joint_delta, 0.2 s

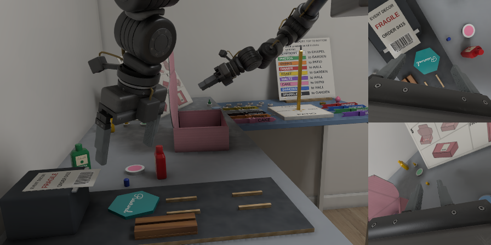R joints 33 56 -78 110 22 -39 84, 566 -302 136, 87 17 -47, 0 -94 -34, 32. L joints 76 60 -101 93 -47 -10 95, 553 422 125, 32 -15 -94, -41 -91 0, 101. Torso joints 856. Base. Camera 298 918 305, 27 -93 -25, -96 -27 -5

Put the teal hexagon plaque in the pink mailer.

R501499500499499500500500 L450474496452546494477500 B500500500
